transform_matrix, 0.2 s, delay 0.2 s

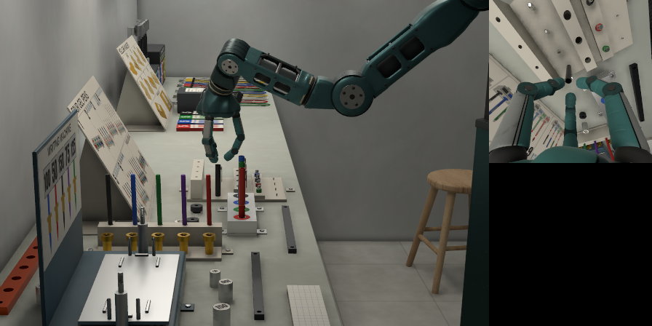R 416 433 109, 0 0 -100, -100 -7 0, 23, tips 0 -20 152, 17 10 152, -17 10 153. Base. Camera -1227 1226 564, 86 -45 -25, -46 -89 1
matrix: 0.074 -0.997 -0.005 0.416 -0.997 -0.074 -0.004 0.433 0.003 0.005 -1.000 0.109; gripper: 0.023; thumb: 0.000 -0.020 0.152; index: 0.017 0.010 0.152; middle: -0.017 0.010 0.153
base: 0.000 0.000 0.000

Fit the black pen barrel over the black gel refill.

matrix: 0.073 -0.997 0.002 0.421 -0.997 -0.073 0.001 0.433 0.000 -0.002 -1.000 0.102; thumb: 0.000 -0.019 0.152
